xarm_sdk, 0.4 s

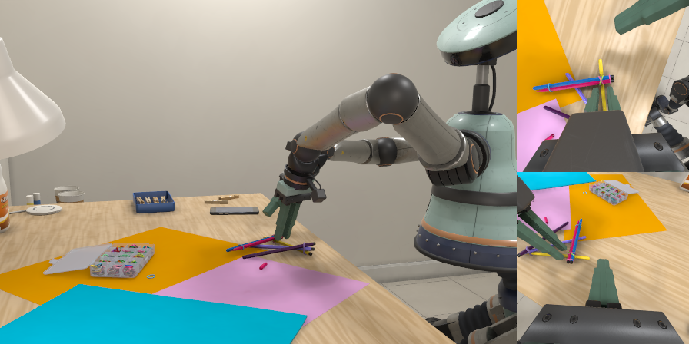R 483 247 59, 28 73 -62, 93 -37 -1, 0. L 403 325 30, 32 -14 -94, -38 -92 0, 14. Camera -229 1531 417, 49 -85 -17, -87 -50 0
right.set_servo_cartesian([483.0, 247.4, 59.3, -179.0, -51.9, 67.6])
right.set_gripper_position(0)
left.set_servo_cartesian([403.4, 324.6, 30.3, 179.7, -20.3, -22.2])
left.set_gripper_position(153)

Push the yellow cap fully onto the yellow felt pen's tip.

right.set_servo_cartesian([483.1, 247.4, 59.1, -179.0, -51.9, 67.6])
left.set_servo_cartesian([432.3, 312.8, 47.0, 179.7, -20.3, -22.3])
